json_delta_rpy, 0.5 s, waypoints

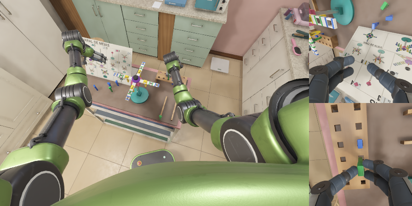R 691 -264 141, 1 0 -100, -87 49 -1, 8, tips 0 -12 145, 12 12 146, -12 12 146. L 796 190 277, 8 -55 -83, 49 75 -45, 23, tips 0 21 146, 12 -19 147, -12 -19 147. Base. Camera 97 -13 934, 43 -10 -90, -22 -98 0

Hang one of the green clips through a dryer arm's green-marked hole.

{"right": {"position": {"x": 1.3, "y": 126.0, "z": 143.8}, "rotation": {"roll": -0.1, "pitch": 0.5, "yaw": -0.5}, "grip": 0.00, "thumb": {"thumb_x": 0.0, "thumb_y": 6.9, "thumb_z": -2.9}, "index": {"index_x": 0.0, "index_y": -6.3, "index_z": -2.3}, "middle": {"middle_x": 0.0, "middle_y": -6.5, "middle_z": -2.3}}, "left": {"position": {"x": 0.0, "y": 0.2, "z": 0.1}, "thumb": {"thumb_x": 0.0, "thumb_y": 0.1, "thumb_z": 0.0}, "index": {"index_x": 0.0, "index_y": 0.6, "index_z": 0.1}, "middle": {"middle_x": 0.0, "middle_y": -0.1, "middle_z": -0.1}}, "base": {"forward": -0.1, "left": -0.1, "turn_left": 0.0}}
